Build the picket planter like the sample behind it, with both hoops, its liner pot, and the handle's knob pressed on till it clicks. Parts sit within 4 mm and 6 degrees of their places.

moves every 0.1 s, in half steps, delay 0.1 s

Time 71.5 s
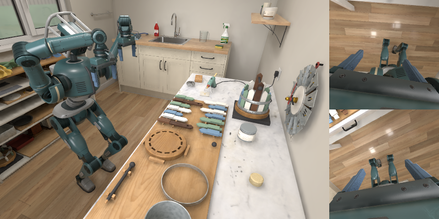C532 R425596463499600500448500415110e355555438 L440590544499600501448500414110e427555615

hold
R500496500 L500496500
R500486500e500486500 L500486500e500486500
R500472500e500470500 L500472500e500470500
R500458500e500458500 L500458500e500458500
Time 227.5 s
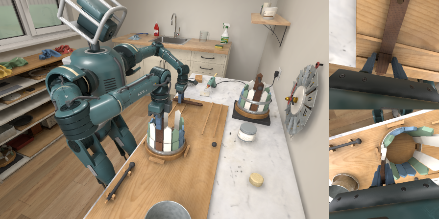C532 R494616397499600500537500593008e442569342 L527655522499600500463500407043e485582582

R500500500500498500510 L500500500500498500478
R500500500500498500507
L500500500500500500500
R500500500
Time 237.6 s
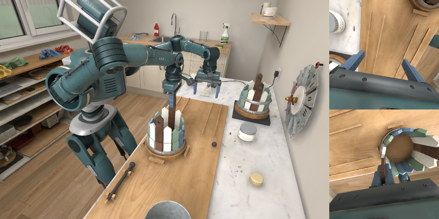C532 R507611432500600500463500407008e459538377 L553615466500600500407500537104e518562532

hold
hold
hold
hold
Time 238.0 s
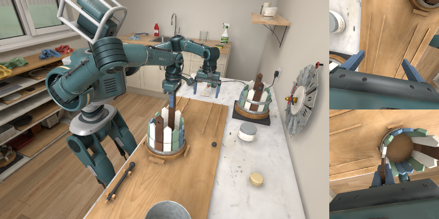C532 R507611432500600500463500407008e459538377 L553615466500600500407500537104e518562532

hold
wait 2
R502500499
R502502499
R500506500
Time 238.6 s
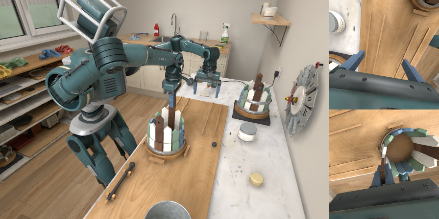C532 R508611432500600500463500407008e459538377 L553615466500600500407500537104e518562532

R500508500
R500508500
R500508500
R500510500
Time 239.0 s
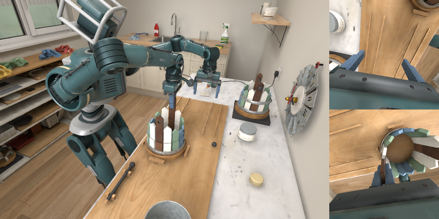C532 R508613432500600500463500407008e460538377 L553615466500600500407500537104e518562532

R500510500
R500510500
R500510500
R499510498
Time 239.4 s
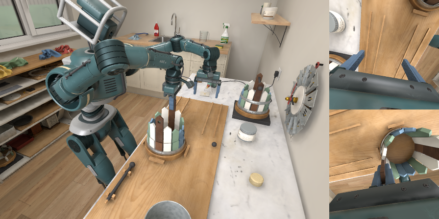C532 R508615432500600500463500407008e460539377 L553615466500600500407500537104e518562532

R499508498
R500504500500500500510
R500500500500500500507
hold
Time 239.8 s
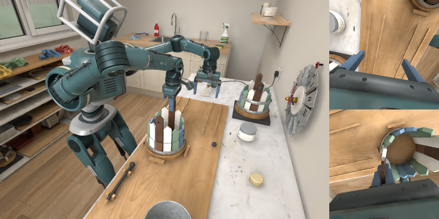C532 R508616432500600500464500407016e461540377 L553615466500600500407500537104e518562532

hold
hold
hold
hold
